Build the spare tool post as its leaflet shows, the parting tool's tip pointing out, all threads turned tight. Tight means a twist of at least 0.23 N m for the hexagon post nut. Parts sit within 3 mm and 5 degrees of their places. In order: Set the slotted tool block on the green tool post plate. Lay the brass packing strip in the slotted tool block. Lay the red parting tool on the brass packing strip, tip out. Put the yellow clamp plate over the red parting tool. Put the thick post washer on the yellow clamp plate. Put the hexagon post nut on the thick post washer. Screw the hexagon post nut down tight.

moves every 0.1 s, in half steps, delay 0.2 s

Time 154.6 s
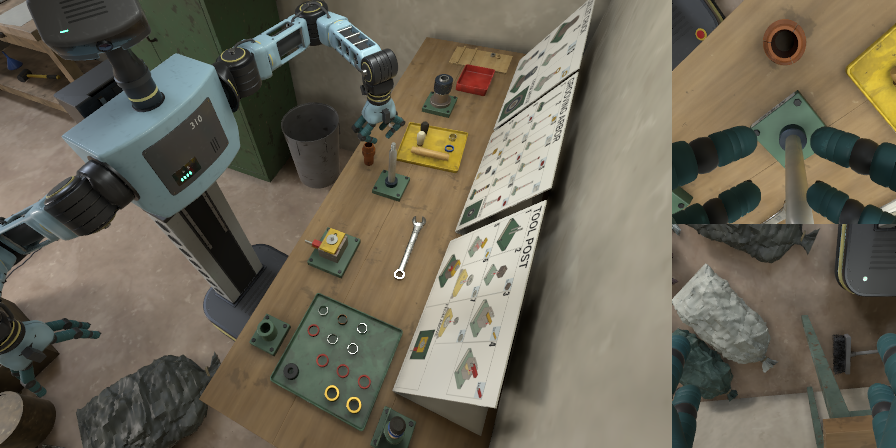C556 R344682296500600500553500585112t519434631i519566631m481566631r481434631e302658352 L514683443500600500591500541026t519521609i519478609m481479609r481521609e474632507

B511524508
B514530510
B517536512
B519542513
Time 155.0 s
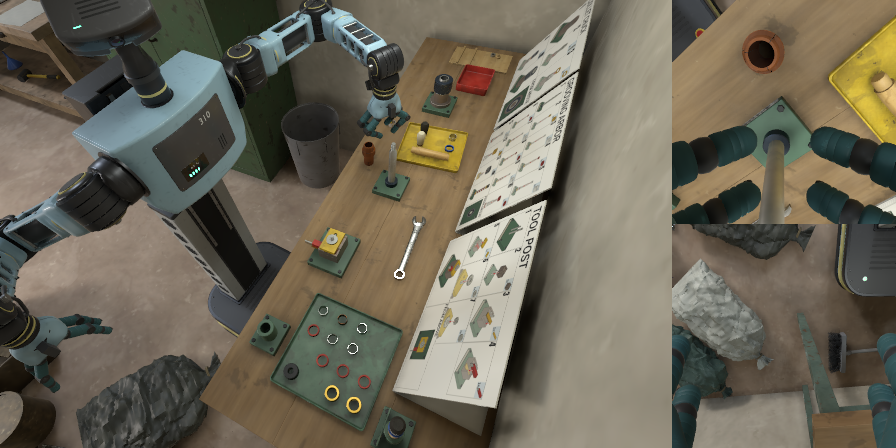C556 R356682301500600500551500586112t519434631i519566631m481566631r481434631e312658356 L523683452500600500590500543026t519521609i519478609m481479609r481521609e480632515

B522548515
B524553517
B525556518
B527559519
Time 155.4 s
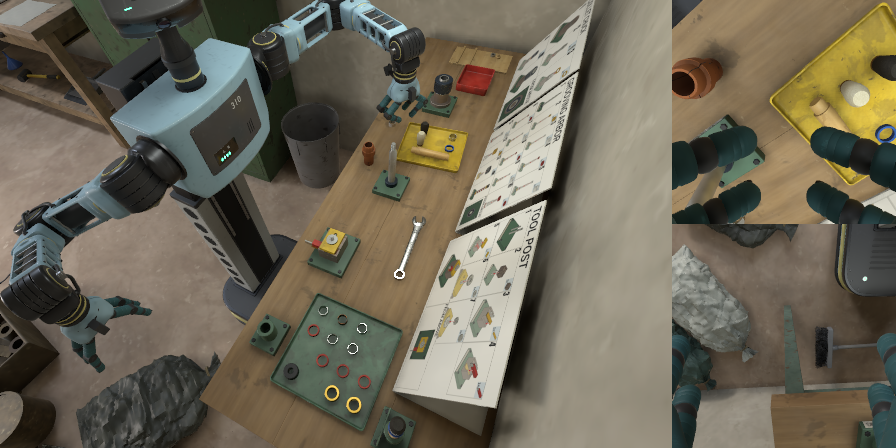C556 R376683311500600500548500588112t519434631i519566631m481566631r481434631e334658365 L537683468500600500588500547026t519521609i519478609m481479609r481521609e494632532

B528562520
B529564521
B529565521
B529565521
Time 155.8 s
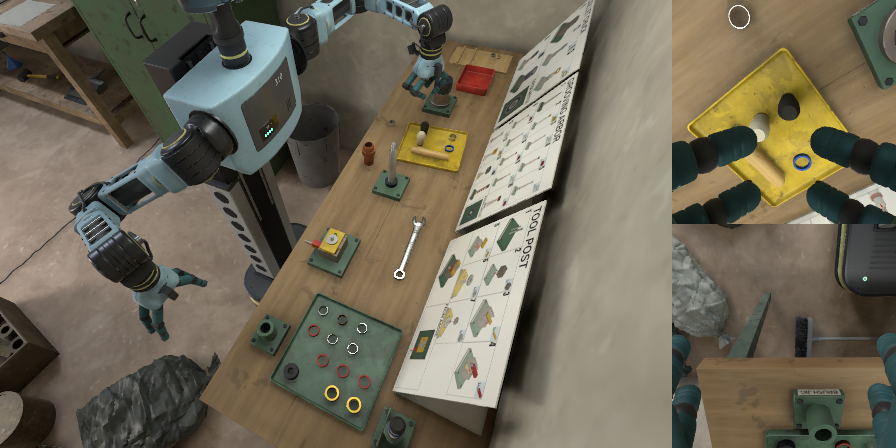C556 R410682329500600500542500591112t519434631i519566631m481566631r481434631e361658379 L560683497500600500585500553026t519521609i519478609m481479609r481521609e511632555

B529565521
B529564521
B528561520
B526558519
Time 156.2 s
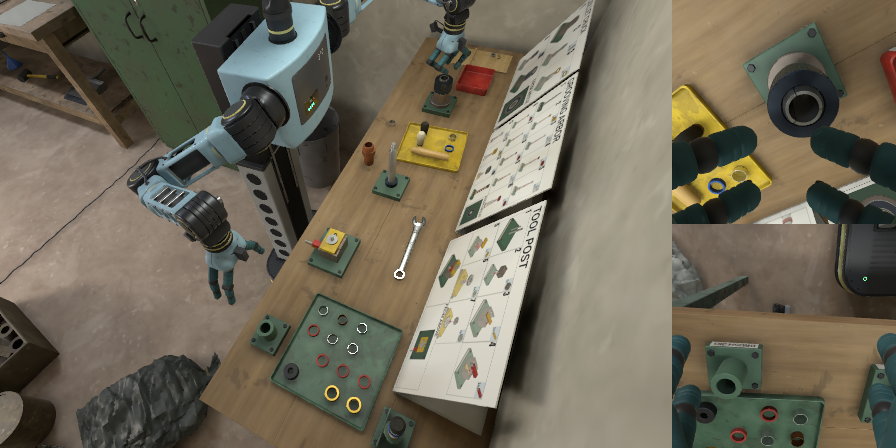C556 R441682349500600500536500593112t519434631i519566631m481566631r481434631e389658395 L581683526500600500581500558026t519521609i519478609m481479609r481521609e528632581

B524555517
B523551516
B521545515
B518540513
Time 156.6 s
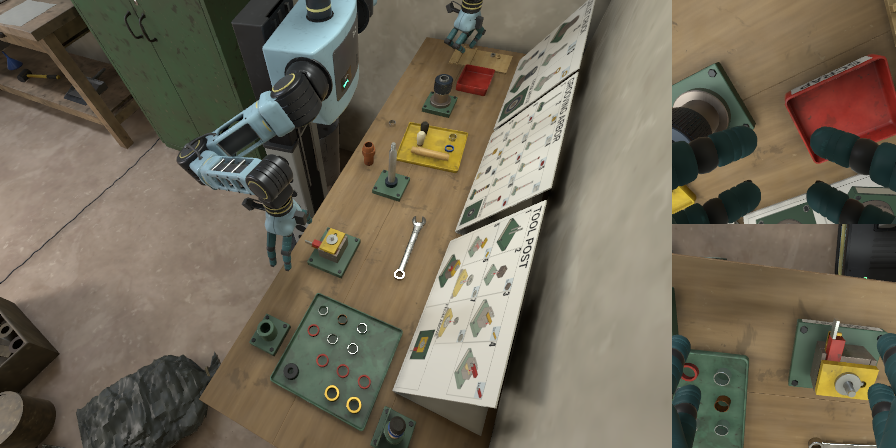C556 R466682368500600500531500595112t519434631i519566631m481566631r481434631e412658411 L596683552500600500578500562026t519521609i519478609m481479609r481521609e540632603

B516534511
B513528509
B510521507
B507514505
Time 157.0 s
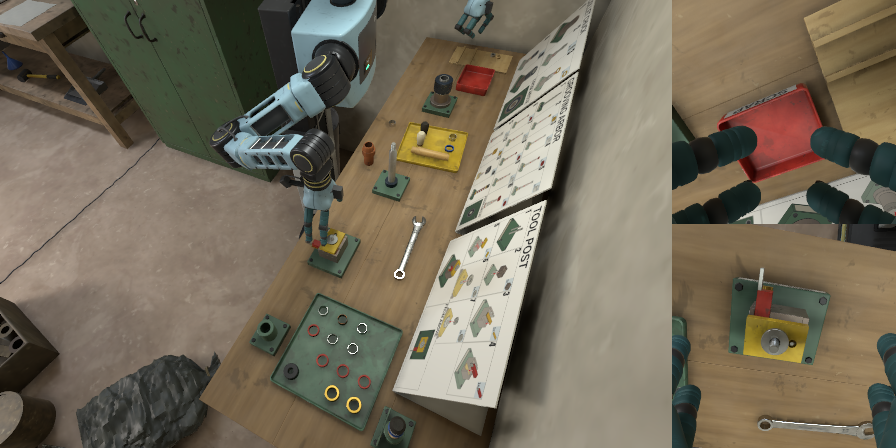C556 R481682379500600500528500596112t519434631i519566631m481566631r481434631e426658421 L605683567500600500576500565026t519521609i519478609m481479609r481521609e548632618

B503507502
hold
hold
hold
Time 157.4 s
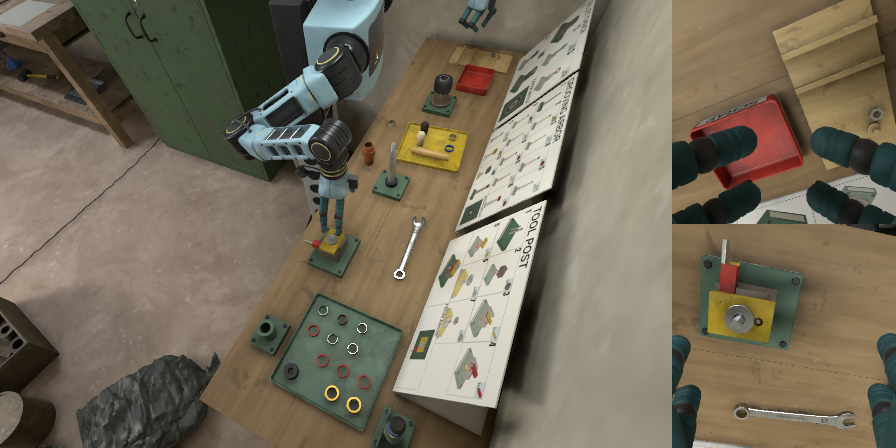C556 R486682383500600500527500596112t519434631i519566631m481566631r481434631e429658424 L608683572500600500575500566026t519521609i519478609m481479609r481521609e550632622

hold
hold
L520516509
L541532516
